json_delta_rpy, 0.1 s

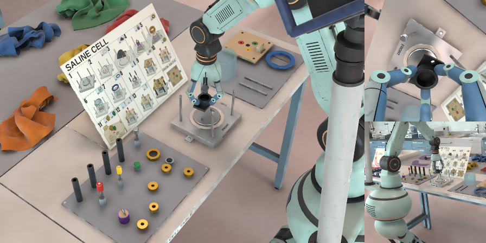R 421 -51 115, 0 0 -100, 100 4 0, 36, tips 0 -24 146, 23 13 146, -24 14 146. Base. Camera -181 870 1100, 43 -57 -70, -80 -60 -1

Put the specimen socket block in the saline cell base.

{"arm": {"position": {"x": 0.0, "y": -5.6, "z": -12.3}, "rotation": {"roll": 0.3, "pitch": -0.4, "yaw": -0.8}, "grip": 0.15}}
